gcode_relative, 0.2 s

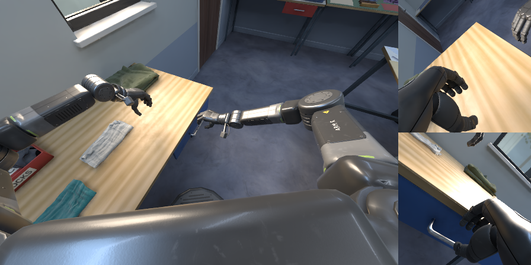R 513 -75 781, 22 34 -91, 50 77 41, 31, tips 15 24 124, 21 70 126, 4 70 125, -12 71 122, -28 73 110. L 532 213 932, 0 0 -100, -81 58 -1, 52, tips 15 -13 124, 21 -80 125, 4 -80 126, -13 -81 121, -28 -82 110. Base. Head -6 58. Camera 66 -7 1425, 52 -6 -85, -10 -99 0

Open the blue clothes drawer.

T1 G91 G1 X2.9 Y5.3 Z-19.6 A0.9 B-0.2 C0.9 S31.1
T2 G91 G1 X0.0 Y0.0 Z0.0 A0.0 B0.0 C0.0 S52.1
